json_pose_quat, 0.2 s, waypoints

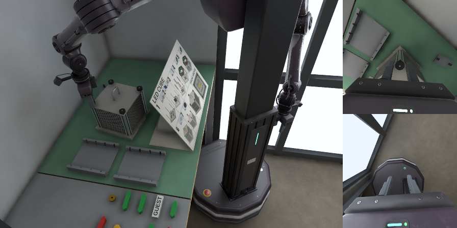R -41 -259 592, 0 0 -100, -100 0 0, 40. L 163 615 987, 0 0 -100, 100 -8 0, 33. Base. Camera -733 555 1724, 66 -21 -72, -38 -92 -8
{"right": {"position": [-0.041, -0.259, 0.592], "rotation": [0.002, 0.707, -0.707, 0.000], "gripper": 0.040}, "left": {"position": [0.163, 0.615, 0.987], "rotation": [0.000, 0.735, 0.678, -0.002], "gripper": 0.033}, "base": [0.000, 0.000, 0.000]}

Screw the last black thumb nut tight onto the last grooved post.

{"right": {"position": [-0.041, -0.258, 0.592]}, "left": {"gripper": 0.000}}
